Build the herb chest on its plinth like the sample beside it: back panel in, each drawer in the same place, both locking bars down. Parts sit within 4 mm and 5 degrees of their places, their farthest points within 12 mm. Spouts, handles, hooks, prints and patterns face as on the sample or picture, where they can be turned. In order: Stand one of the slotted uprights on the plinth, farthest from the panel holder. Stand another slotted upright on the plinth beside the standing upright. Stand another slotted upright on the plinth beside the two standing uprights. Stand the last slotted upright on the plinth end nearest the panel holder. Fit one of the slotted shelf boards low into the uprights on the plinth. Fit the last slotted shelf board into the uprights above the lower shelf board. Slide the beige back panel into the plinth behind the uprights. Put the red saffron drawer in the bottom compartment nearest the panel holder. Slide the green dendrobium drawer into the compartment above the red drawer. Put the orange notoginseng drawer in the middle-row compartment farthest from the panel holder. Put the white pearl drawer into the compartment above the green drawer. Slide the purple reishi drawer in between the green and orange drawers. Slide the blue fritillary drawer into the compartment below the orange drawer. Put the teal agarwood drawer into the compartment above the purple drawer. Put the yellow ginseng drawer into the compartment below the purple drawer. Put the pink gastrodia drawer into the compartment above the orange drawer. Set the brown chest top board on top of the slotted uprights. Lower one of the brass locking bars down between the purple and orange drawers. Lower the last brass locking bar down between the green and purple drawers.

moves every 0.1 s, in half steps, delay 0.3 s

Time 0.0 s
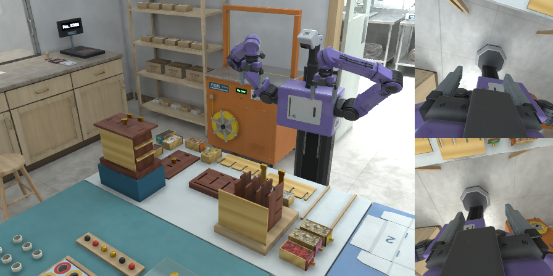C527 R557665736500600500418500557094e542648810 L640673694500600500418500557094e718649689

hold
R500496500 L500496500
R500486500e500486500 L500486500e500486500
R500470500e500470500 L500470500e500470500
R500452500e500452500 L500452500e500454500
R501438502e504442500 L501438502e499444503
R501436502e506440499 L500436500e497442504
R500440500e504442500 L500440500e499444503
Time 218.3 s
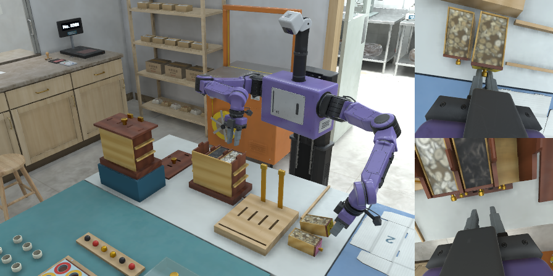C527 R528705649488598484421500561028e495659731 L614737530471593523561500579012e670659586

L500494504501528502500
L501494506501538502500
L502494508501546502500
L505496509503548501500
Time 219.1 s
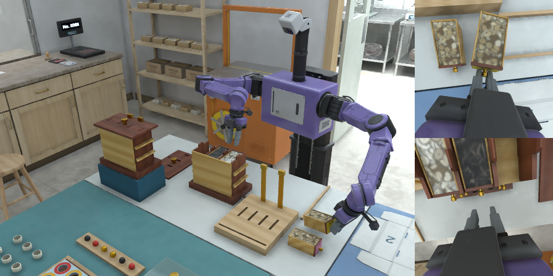C527 R528705649488598484421500561028e495659731 L615736531479592532582500557012e664659585

L504498516503548501500
L505500518503548501500
L507500517503548501500
L507500519503548501500
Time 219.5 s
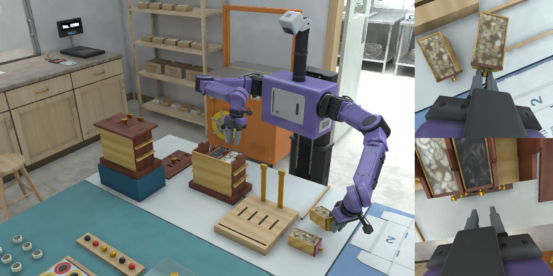C527 R528705649488598484421500561028e495659731 L615736533488592538595500532012e659659584

L507502519502548499500
L507502521502548499500
L507502521502548499500
L508502523504548500500
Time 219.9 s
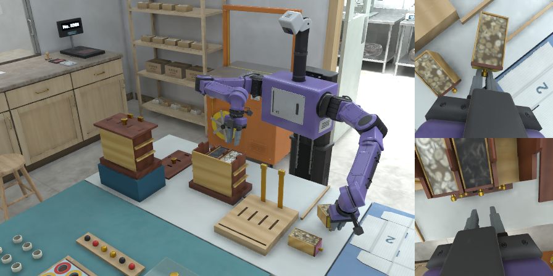C527 R528705649488598484421500561028e495659731 L616736536499591541600500504012e655659583

L507502521504548500500
L507502521504548498500
L507502519502548499500
L507502519502548499500
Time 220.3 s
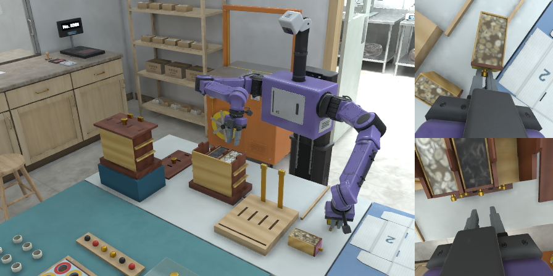C527 R528705649488598484421500561028e495659731 L618737540511591541597500475012e654657584

L507502517502548499500
L508502516504548498500
L507500514504548498500
L507500514504548498500
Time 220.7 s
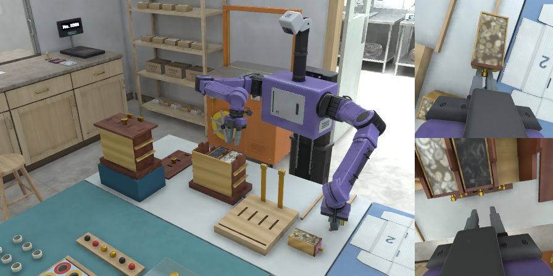C527 R528705649488598484421500561028e495659731 L619737543522590537586500449012e653655584

L507500514503548496500
L506500512501548497500
L506500511501548497500
L506500511501548497500
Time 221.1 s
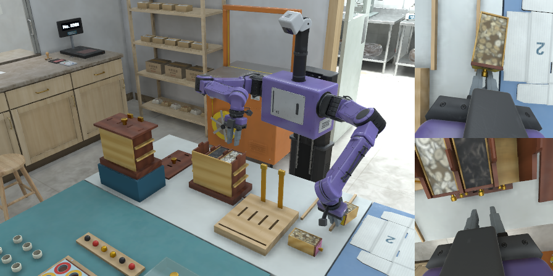C527 R528705649488598484421500561028e495659731 L620738545533589530568500427012e653653584

L507502510503548496500
L505500509503548496500
L506500508501548497500
L504498507501548497500
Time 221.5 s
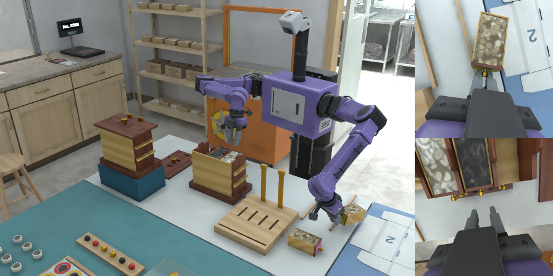C527 R528705649488598484421500561028e495659731 L621738547541589520545499411012e654650585

L505500509501548497500
L503500510501548497500
L503500510501548497500
L500500509499548498500
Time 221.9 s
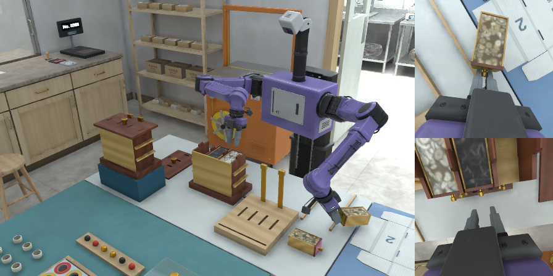C527 R528705649488598484421500561028e495659731 L622738548547588508518499402012e655647586

L498500510498548496500
L498500513498548496500
L498500513500548496500
L496500513501548497500
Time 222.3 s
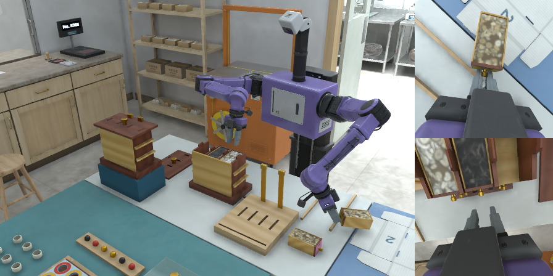C527 R528705649488598484421500561028e495659731 L622739550548588494489499401012e657645587

L494502514501548497500
L492502515499548498500
L492502515498548496500
L491502518496548497500
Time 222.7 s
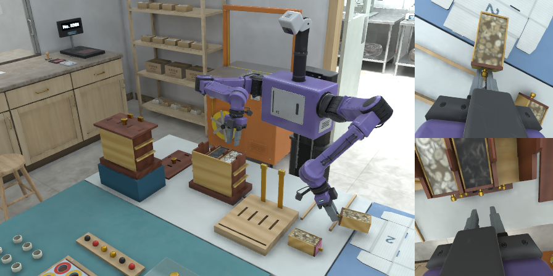C527 R528705649488598484421500561028e495659731 L622739552546587480461500408012e659642588

L490502519497548499500
L488502520497548499500
L486504521499546498500
L485504523498548496500
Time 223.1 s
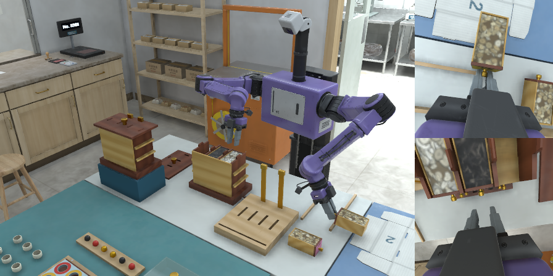C527 R528705649488598484421500561028e495659731 L620739554539586467437499423012e662640589

L482504523499548498500
L485502523497548499500e521496510
L484502522497548499500
L486504521497548499500
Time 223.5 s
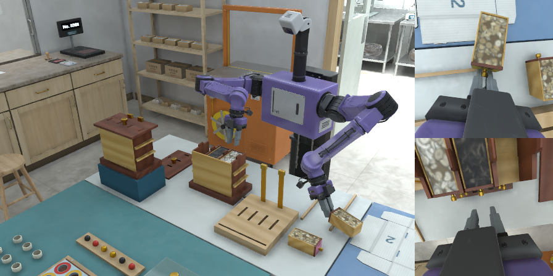C527 R528705649488598484421500561028e495659731 L618740558529585457418499443012e664638591

L485504519497548499500
L485504519497548499500
L485502519497548499500
L487502518497548499500
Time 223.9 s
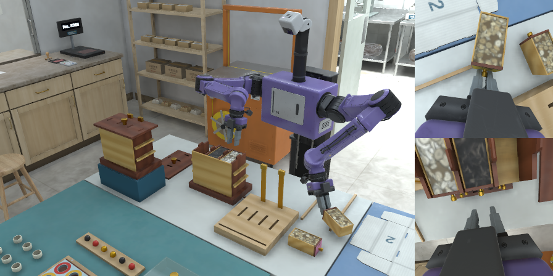C527 R528705649488598484421500561028e495659731 L615741561516584449405499469012e668637592

L486502516497548499500
L488502515498548501500
L487502514496548502500
L489502513496548502500
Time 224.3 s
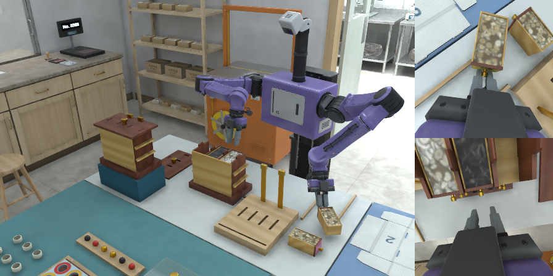C527 R528705649488598484421500561028e495659731 L613741564501584445400499497012e671636594

L489502513496548500500e498470517
L488500511496548500500e480458517
L488500511498548501500e472454519
L489504510498546501500e476464515
